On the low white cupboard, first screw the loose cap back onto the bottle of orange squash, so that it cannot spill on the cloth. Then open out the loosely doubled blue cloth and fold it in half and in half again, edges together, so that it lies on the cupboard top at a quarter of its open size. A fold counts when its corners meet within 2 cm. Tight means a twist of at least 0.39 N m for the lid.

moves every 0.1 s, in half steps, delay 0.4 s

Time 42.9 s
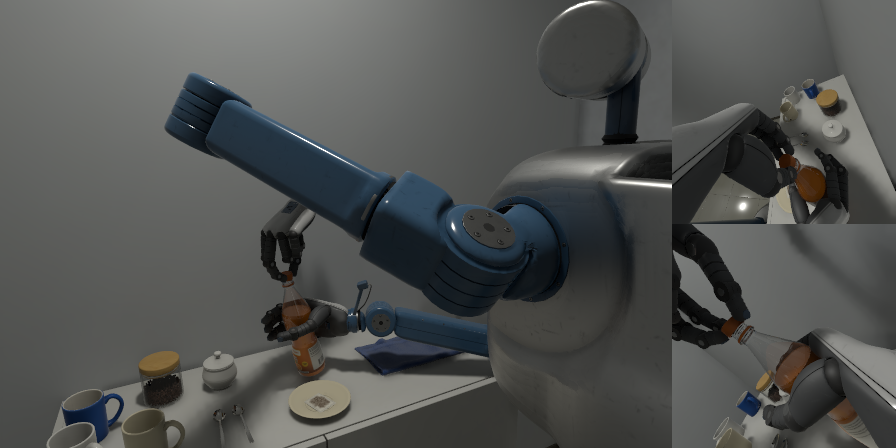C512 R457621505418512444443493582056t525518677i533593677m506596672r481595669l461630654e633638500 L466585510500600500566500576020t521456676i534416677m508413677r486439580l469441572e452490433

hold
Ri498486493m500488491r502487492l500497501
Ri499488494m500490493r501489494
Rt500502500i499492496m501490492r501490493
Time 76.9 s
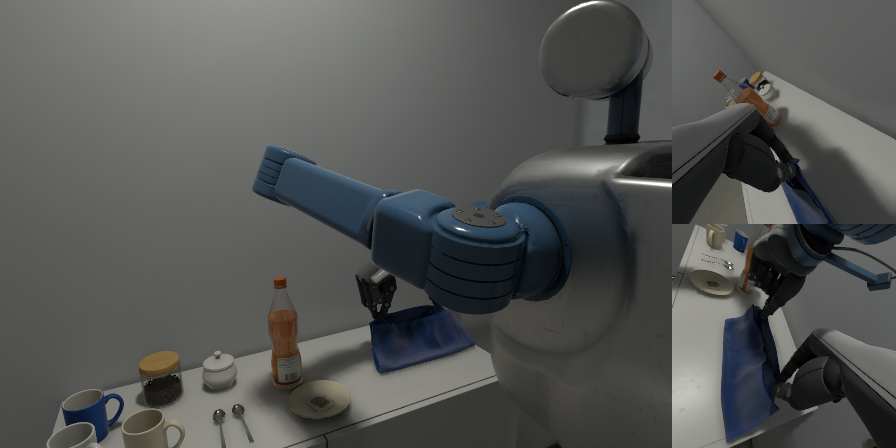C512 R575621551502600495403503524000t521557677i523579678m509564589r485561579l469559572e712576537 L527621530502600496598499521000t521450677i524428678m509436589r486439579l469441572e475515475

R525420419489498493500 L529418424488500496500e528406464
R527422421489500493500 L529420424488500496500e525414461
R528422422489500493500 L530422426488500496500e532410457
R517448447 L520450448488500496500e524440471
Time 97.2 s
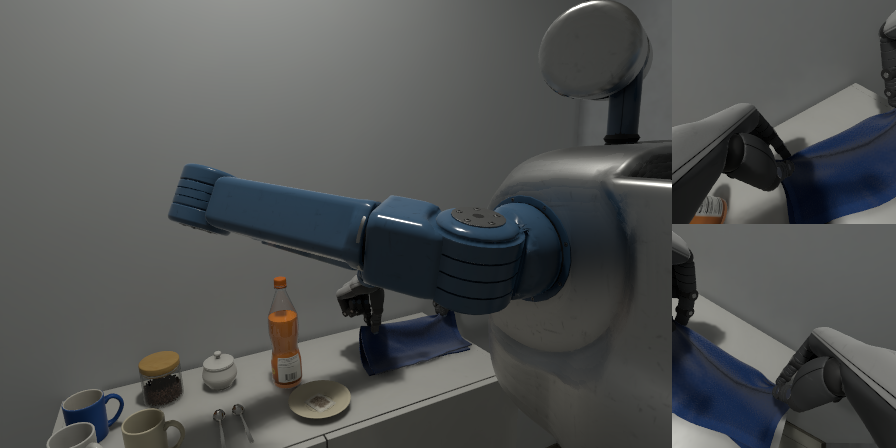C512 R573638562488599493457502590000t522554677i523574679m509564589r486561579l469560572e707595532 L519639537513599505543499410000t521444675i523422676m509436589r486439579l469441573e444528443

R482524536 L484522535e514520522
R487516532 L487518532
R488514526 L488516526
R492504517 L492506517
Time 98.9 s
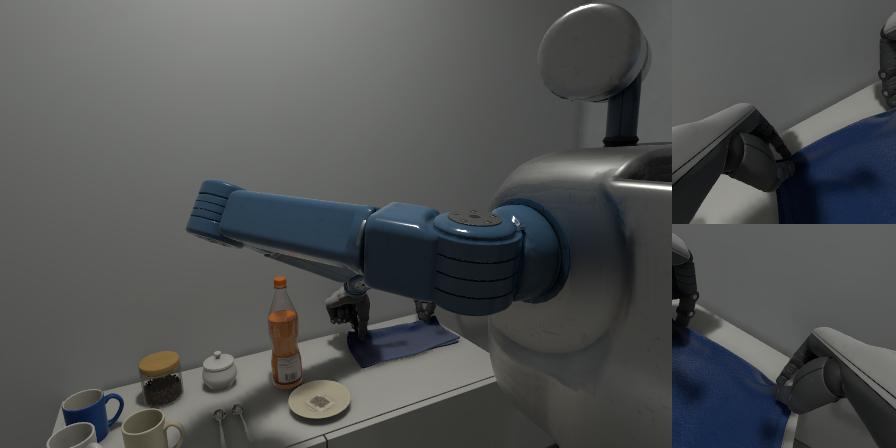C512 R566649577487599494457500590008t522546676i522587678m509562601r486558588l470556581e698599533 L512650552512599506543500410009t522455676i523411677m509438601r486442588l470444579e448535450

R501486497 L501488497l501500503
R501468497t500501500 L501470497
R501452495503494501500i500499500e499476510 L502454496501504502500e501468497
R504450484506484499500 L504446495499512503500l500500501
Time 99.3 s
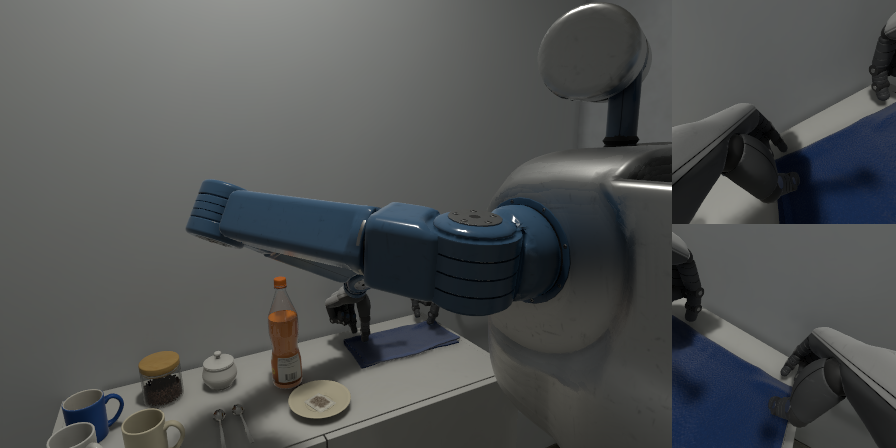C512 R566649577488599494457500590025t521534676i521599678m509561606r486557594l469555584e699599533 L512650552512599506543500410025t521466676i521401678m509438605r486443593l469444582e448535450

R505458474511470495500 L507454496499526505500
R505474466517458494500 L507474496498540508500
R507486465520450495500 L507488496498550508500e491496485
R508492463520448495500 L505494497498552508500
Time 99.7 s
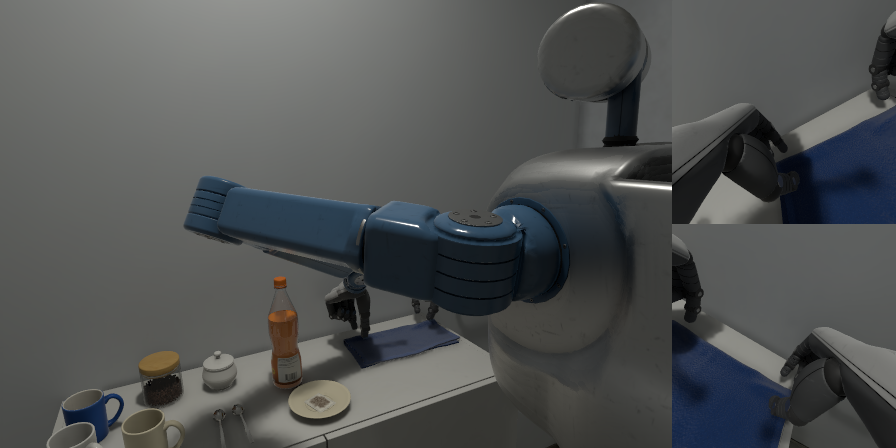C512 R566641576488599495453498588024t521535676i522599678m509561606r486557594l469555584e700595534 L512642552512599506540501408024t522465676i522401678m509438606r486443594l470444584e447529448

R508494463518448496500 L507494496498552508500e501488497
R506494459518448496500 L509494495498554508500e502492499
R504496460518450496500 L511494495500552507500e500506500
R499496456518452496500 L513496499500550504500e506498510
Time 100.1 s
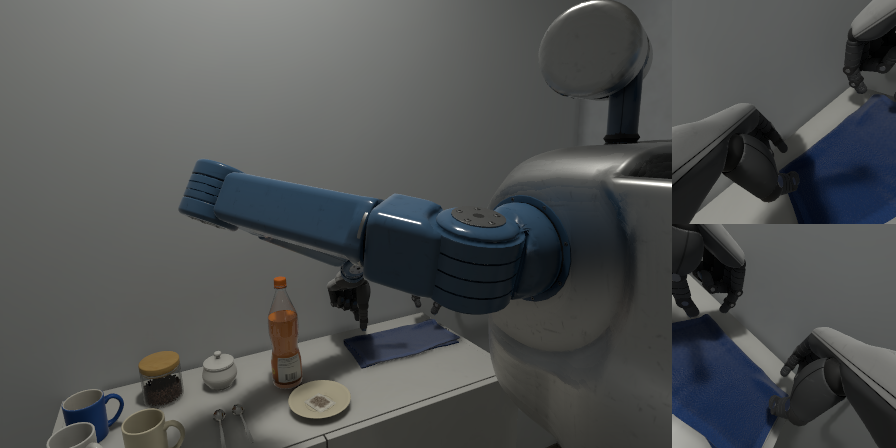C512 R568638571492600505430491571024t521535676i522599678m509561606r486557594l469555584e707590534 L514639552508600502513501401024t522465676i522401678m509438606r486443594l470444585e446525445

R495498456516456495500 L515496502498546501500e515484521
R490498457513460494500 L518496506499540498500
R489500460511464495500 L517500508498536497500e509516518
R485500460510466496500 L515500509498534497500e496554509
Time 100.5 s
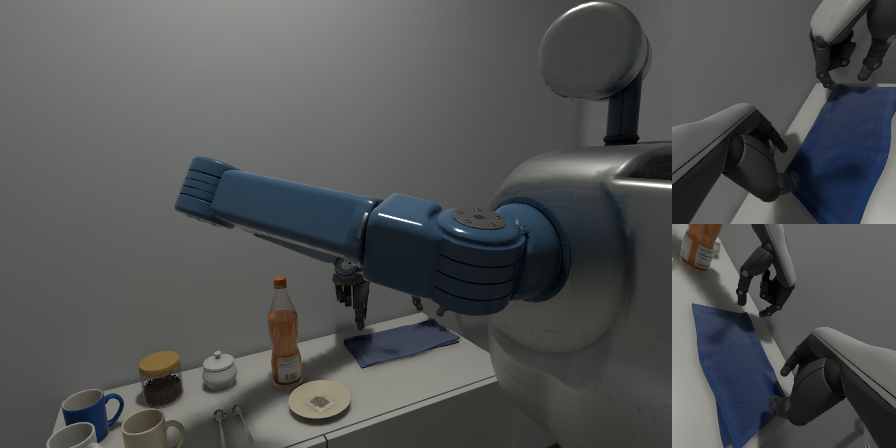C512 R568637564493598517409487540024t521535676i522599678m509561606r486557594l469555584e712586534 L515638551501600499476499403024t522465676i522402678m509438606r486443594l470444585e446524445

R483502457511464495500 L517502508498538497500e491584505
R479502454513460494500e478484518 L520500509499542498500e490604506
R473506451514456492500 L521502508498546497500e498612513
R464504452515454493500 L522502510498548497500e515598524
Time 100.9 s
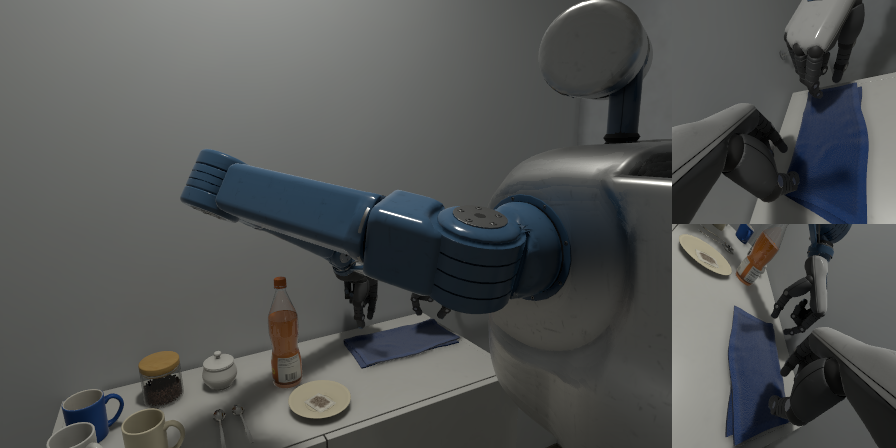C512 R566637556491596525401488512024t521535676i522599678m509561606r486557594l469555584e712583535 L518638553501600497449498414024t521465676i522402678m509438606r486443594l470444585e447525448

R448516452509458492500e435498528 L538514517500546496500e532578544
R431518460505466492500 L558520526500540496500e549562561
R433524466499476491500 L562528525498530497500e551552560
R445510479500484496500 L547518523499520498500e544534548
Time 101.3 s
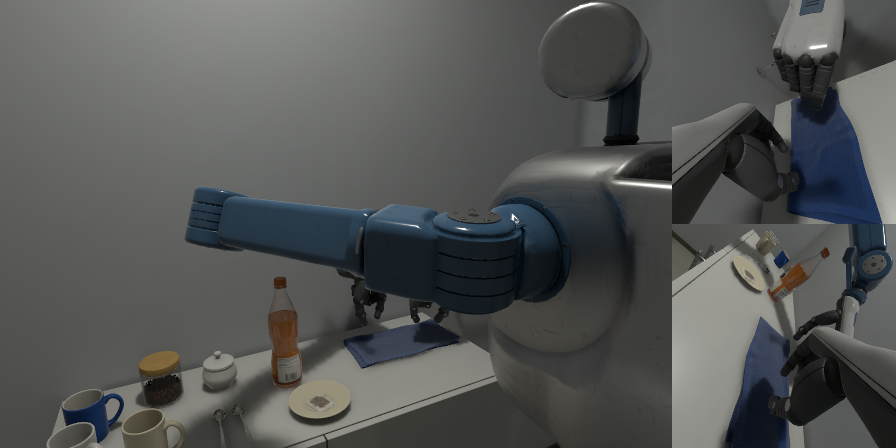C512 R561638548487594531402493482024t521535676i522599678m509561606r486557594l469555584e707580538 L523638555501600495426498433024t521465676i522402678m509438606r486443594l470444585e447544450

R470508485499492498500 L527510509502512499500e527524528
R489500493 L514500501e514512515
hold
hold
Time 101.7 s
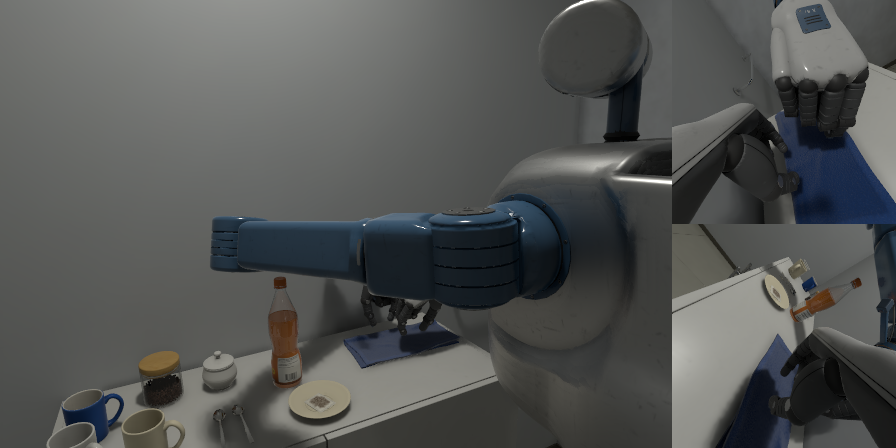C512 R548642540486594532408500460024t521535676i522599678m509561606r486557594l469555584e691581543 L533643560503600493411500455024t521465676i522402678m509438606r486443594l470444585e456553460

R500516500500502500500 L503516501500500500500
R497534499 L507534500498502501500
R497544499499502498500 L507544500
R499538498500502500500 L504534500
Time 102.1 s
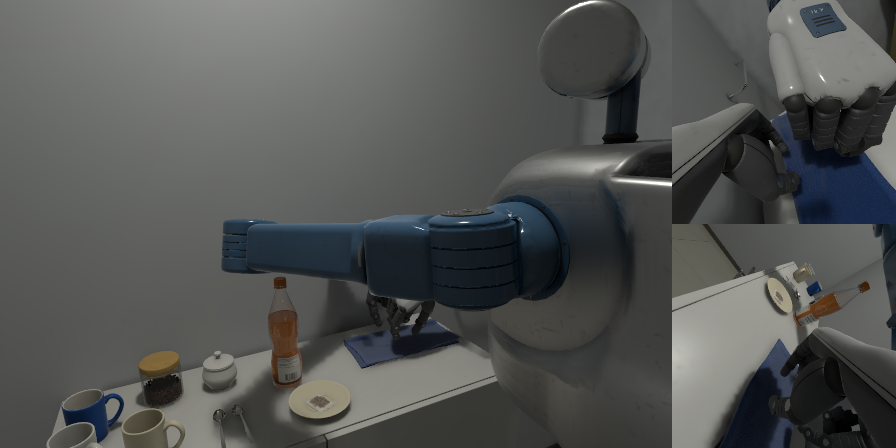C512 R546643539485594531409500458024t521535676i522599678m509561606r486557594l469555584e690582544 L536644561503600494409500458024t521465676i522402678m509438606r486443594l470444585e457554461

R502522496 L501520497
R501506495 L500506496
hold
Rt500504499i500496499m500500498r500500498l501500499
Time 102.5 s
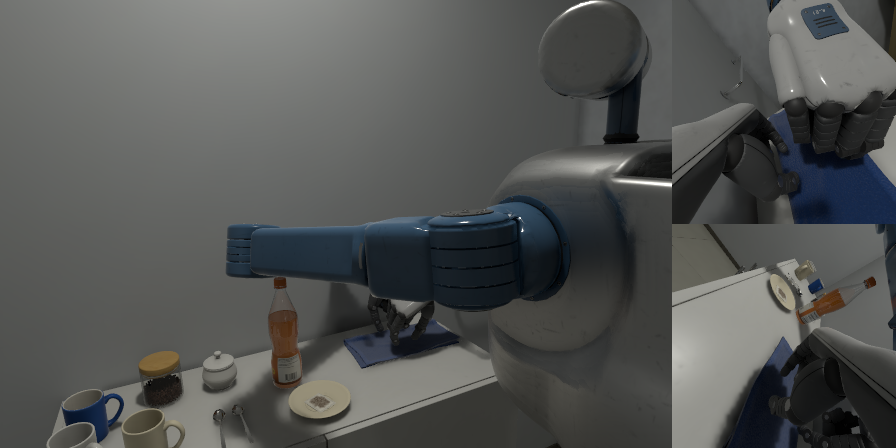C512 R545651539487594531409500459024t521535676i522599678m509561606r486557594l469555584e689586543 L537651562503600493409499459024t521465676i522402678m509438606r486443594l470444585e459558463

Rt501508499i501492499m500499495r500500496l501501496
R500500500r500500496 L501500497
R500504500m500500495r500500496l501501496 L501504497
R500506500m500500495r500500496l501501497 L501506497
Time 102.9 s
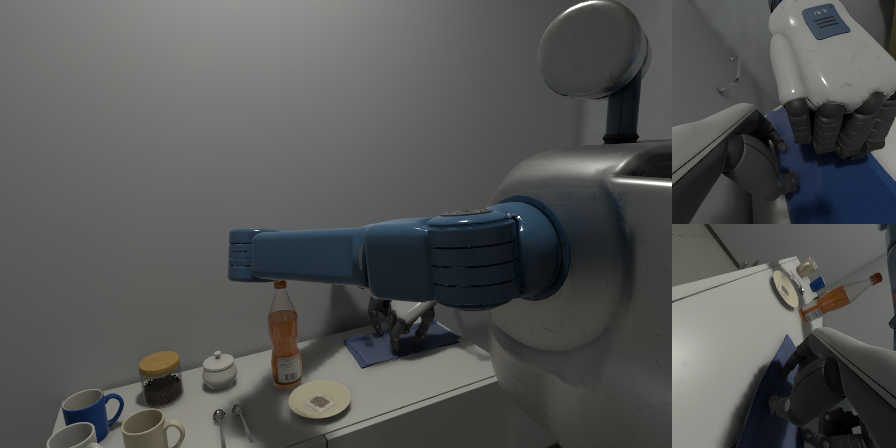C512 R545652539486594531409500459023t521536676i522598678m509561605r486557594l470555584e689586542 L537652561503600493409500459024t521465676i522402678m509438606r486443594l470444585e459559463

R500506500t499500500i499500500m500500495r500501496l500501497 L501506497
R498504501t499499500i499501500m500501497r500501497l500501497 L501506497
R498504501m500502500r500502499l500500499 L501506497
Rt500498501i500502501m500501502r500501501l500499502
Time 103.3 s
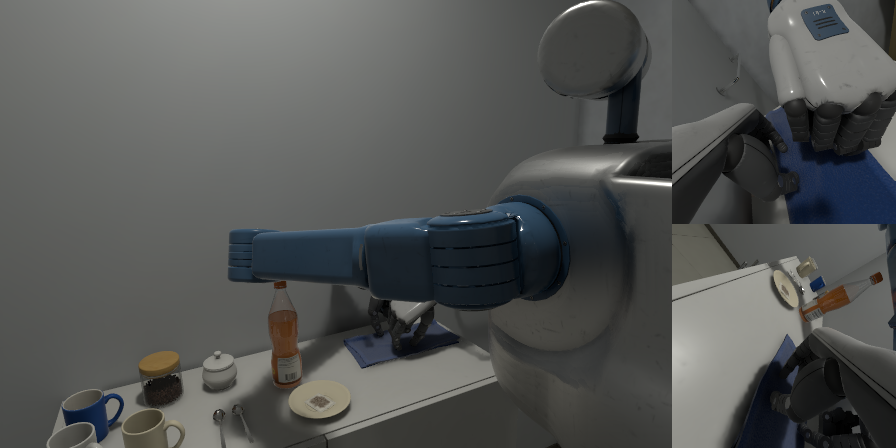C512 R545653539486594531409500459012t522542676i523591677m509561598r486557588l470557579e689587542 L537653561503600493409500459024t521465676i522402678m509438606r486443594l470444585e459560463

Rm500500504r499500503l501499503
Rt500498501m500500504l501499503
Rt500499500i499501500m499500504r500500503l501499503 Li499500500
Rt500502500i499498500r500500502 Lt500499500i500501500
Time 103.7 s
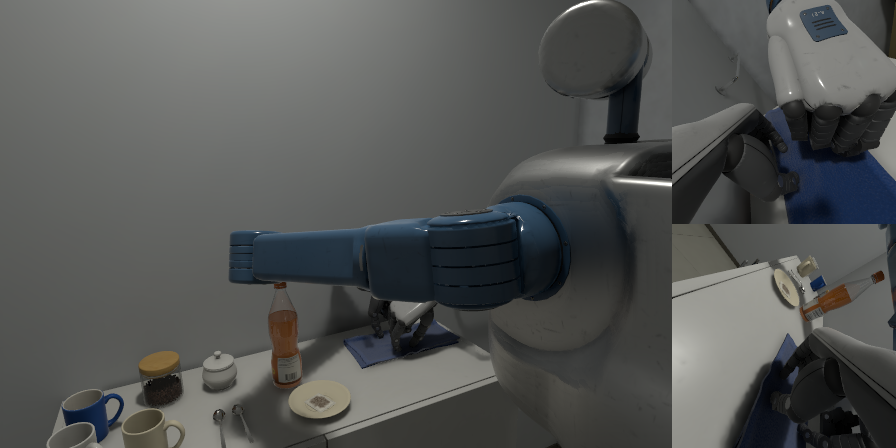C512 R545653540486594531409500459014t521542675i522592677m509562596r486558585l470557577e689587542 L537654561503600493409500459024t521465676i522402678m509438606r486443594l470444585e459560463

R501504497t501514497i501487497m499500500r501500500l501500500 Lt500496500i500505500
Rt503527492i504474492m500501497r500501497l500501497 L501506497
Rt504535487i506466486m500500496r500500496 Lt500496500i500505500
R500502500m500500496r499500496l501501497 Lt500496500i500505500
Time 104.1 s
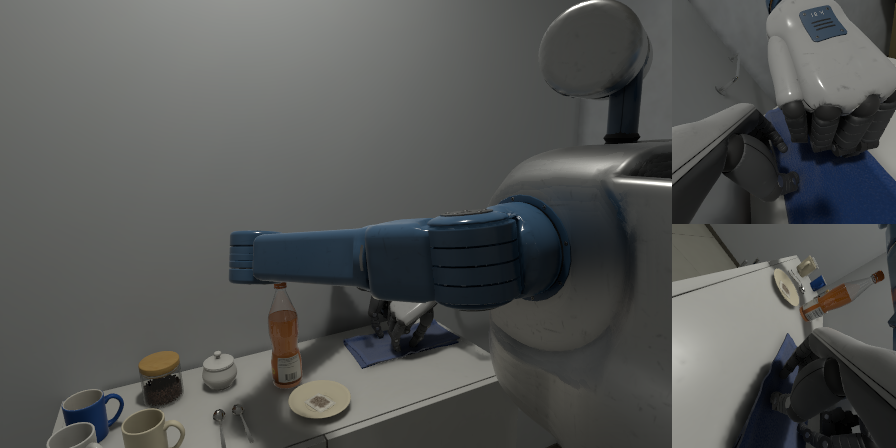C512 R545653540486594531409500459013t521542676i522592677m509561601r486558590l470556581e689587542 L537654561503600493409500459024t521465676i521402678m509438606r486443594l470444585e459560463

Rt503527489i505475489m500500496r499501496l501501497 Li500505500
R500504500i505474489m500500496r500501496l501501497 Lt499496500i500506500
Rt503528488i505473488m500500496r500501496l500501497 Lt499496500i500506500
Rt503529488i505472487m500501496r500501497l500501497 Lt500496500i501506500
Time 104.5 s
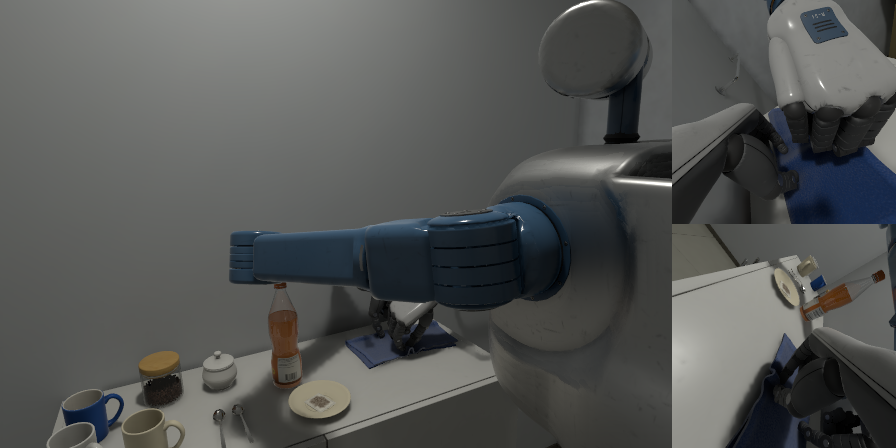C512 R545653540486594531409500459000t522555673i523578674m509562597r486558587l470557578e689587542 L537654562503600493409500459019t522462676i522406678m509438606r486443594l470444585e459560463

Ri506471487r499501497 Lt500496500i501507500
Rt503530487m500501498r499502498l500501499 Lt500495500i501507500
R501506497i505470486 Lt500495500i501507500
Rt504531487i506470486m500501499 Lt500495500i501507500
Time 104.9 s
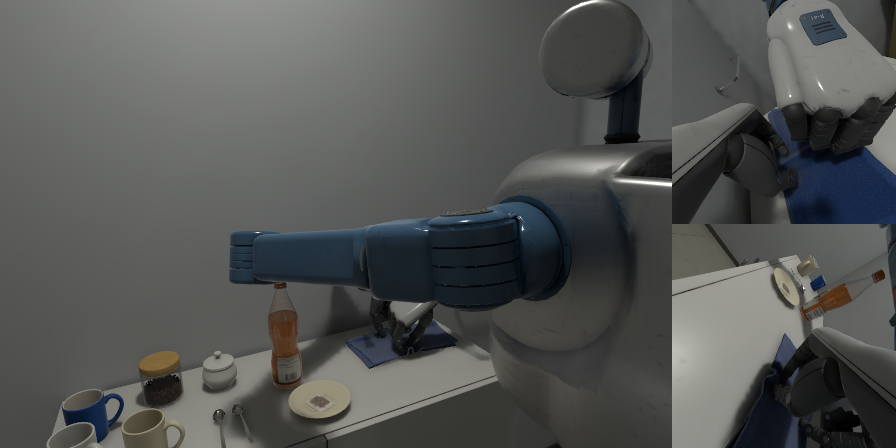C512 R545653540486594531409500459000t523556674i525578675m509563591r486559581l469558574e689587542 L537654562503600493409500459011t521458677i522413679m509438606r486443594l470444585e459560463

Lt500495500i501508500
Ri506469486 Lt500494500i501509499
Rt504532486 L500506496t500493499i500504499
R501504497i506468485 Lt500489497i501512496m500500499l501500499
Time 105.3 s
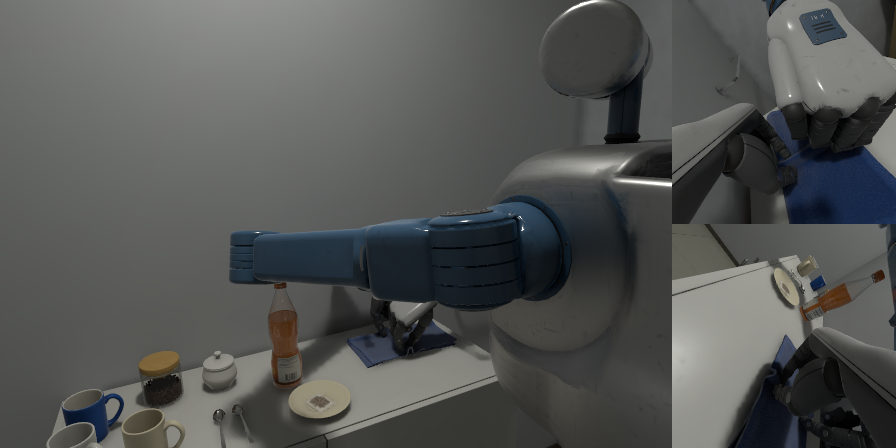C512 R545654540486594531409500459000t522556674i523578676m509563589r485561580l469559572e689587542 L537654562503600494409500459004t522454677i523419679m509438606r486443594l470444585e459560463

Rt504533486 Lt502473491i504526490m500500496r500499497l501500497
R502506499 Lt504459484i507538482m500501495r500500496l501500496
Lt504455481i505540479m500500495r500500496l501499496
Rt504534485i506467484 L500506496t503455481m500500495r500500496l501499496
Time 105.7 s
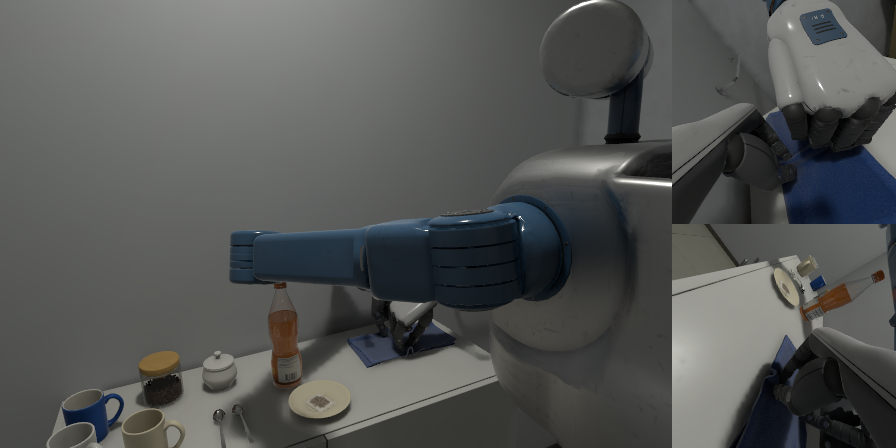C512 R545653540486594531409500459000t522556675i523578676m509564589r485561580l469559572e689587542 L537654562503600493409500459000t521452678i523426679m509438606r486443594l470444584e459560463

R501506497 Lm500500496r500500496l501499497
Lm500500496r500499496l500499497
Lm500500496r500499496l500499497
Lm500500496r499499496l500499497
